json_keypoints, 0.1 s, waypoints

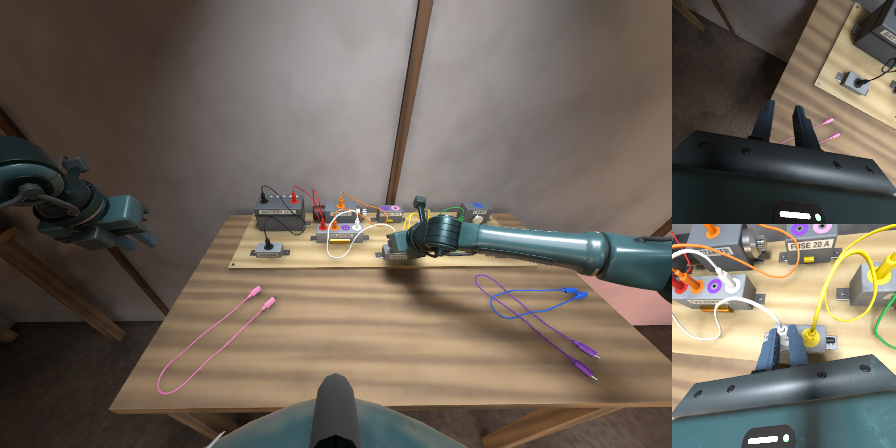R 584 -169 73, 67 19 -72, 27 -96 -1, 13. L 438 382 210, 41 11 -90, 26 -97 0, 26. Base. Head 0 38. Camera 115 0 507, 79 0 -62, 0 -100 0
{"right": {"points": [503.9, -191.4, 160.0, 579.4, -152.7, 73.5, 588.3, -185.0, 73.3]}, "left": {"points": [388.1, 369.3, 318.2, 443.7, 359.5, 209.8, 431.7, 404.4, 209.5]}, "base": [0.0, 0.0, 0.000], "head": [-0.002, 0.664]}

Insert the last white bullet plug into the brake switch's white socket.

{"right": {"points": [504.0, -191.5, 155.4, 581.1, -159.2, 68.6, 586.5, -178.9, 68.5]}, "left": {"points": [387.7, 369.0, 318.2, 444.0, 359.0, 210.2, 432.4, 404.0, 210.0]}, "base": [-0.3, -0.2, 0.000], "head": [0.010, 0.660]}
